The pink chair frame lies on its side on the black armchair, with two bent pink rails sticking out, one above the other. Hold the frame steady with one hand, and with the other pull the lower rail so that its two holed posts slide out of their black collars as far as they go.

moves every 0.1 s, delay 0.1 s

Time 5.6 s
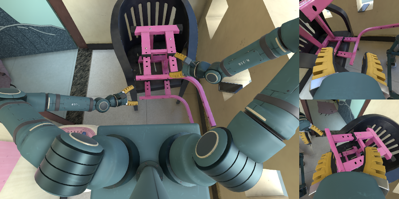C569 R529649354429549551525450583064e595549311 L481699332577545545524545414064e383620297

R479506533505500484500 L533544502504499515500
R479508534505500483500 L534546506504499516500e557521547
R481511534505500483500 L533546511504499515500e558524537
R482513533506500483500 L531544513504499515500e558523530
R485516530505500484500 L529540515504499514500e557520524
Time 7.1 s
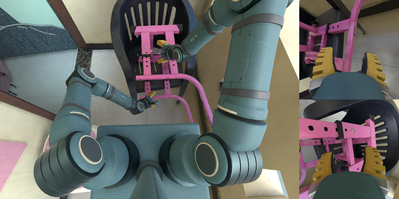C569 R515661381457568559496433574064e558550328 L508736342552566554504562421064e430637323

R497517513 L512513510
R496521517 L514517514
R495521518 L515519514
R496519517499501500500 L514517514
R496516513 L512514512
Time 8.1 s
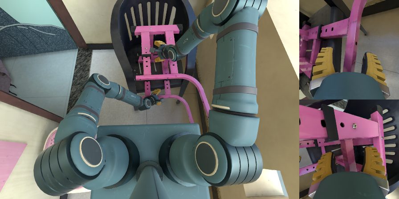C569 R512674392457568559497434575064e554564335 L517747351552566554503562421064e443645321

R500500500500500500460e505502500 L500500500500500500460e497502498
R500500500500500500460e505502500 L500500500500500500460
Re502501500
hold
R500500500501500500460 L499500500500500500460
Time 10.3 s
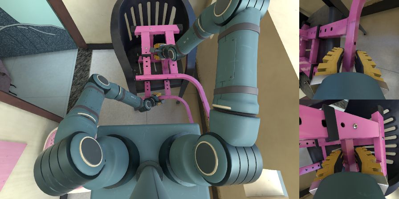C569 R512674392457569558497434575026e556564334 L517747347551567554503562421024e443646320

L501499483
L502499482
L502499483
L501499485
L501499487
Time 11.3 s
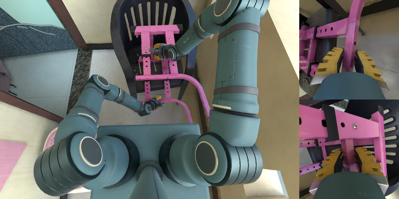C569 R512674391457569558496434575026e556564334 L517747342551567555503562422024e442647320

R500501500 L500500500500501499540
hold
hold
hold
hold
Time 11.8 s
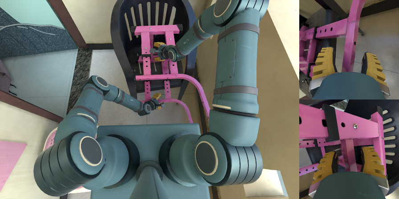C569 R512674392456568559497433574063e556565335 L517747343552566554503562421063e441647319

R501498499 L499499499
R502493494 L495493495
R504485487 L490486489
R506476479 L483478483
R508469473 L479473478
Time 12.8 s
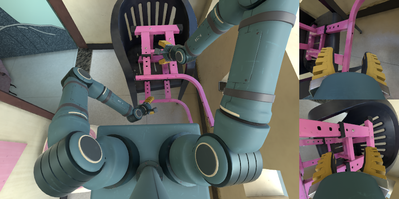C569 R517655375457568560497433574064e559544325 L504730329552566554503562421063e426636323

L498497498
hold
hold
hold
hold
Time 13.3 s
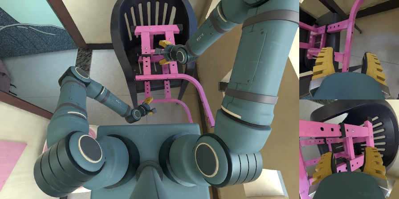C569 R518654374457568559497433575064e560542323 L503729328552566554503562421063e424634323

hold
hold
hold
hold
hold
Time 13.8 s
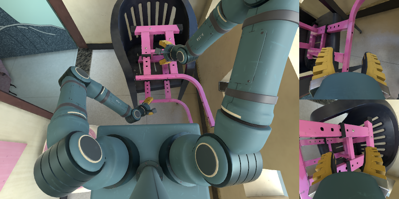C569 R518654374457568559497433575064e560542323 L503729328552566554503562421063e424634323

done
